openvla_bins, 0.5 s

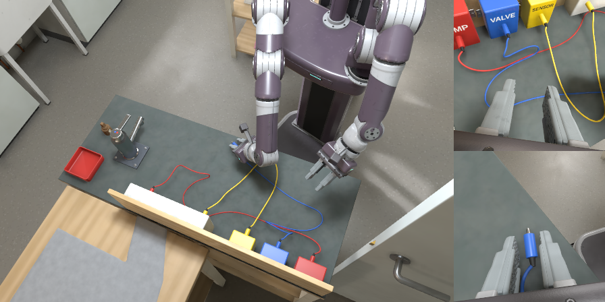R 37 -22 1284, -39 -16 91, 76 -61 22, 26. L 261 89 1019, -48 68 55, -56 -72 41, 34. Base. Camera 1163, -9 -44 -89

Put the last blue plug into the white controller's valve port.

129 129 131 128 128 128 71 128 128 128 128 128 128 93 128 128 128
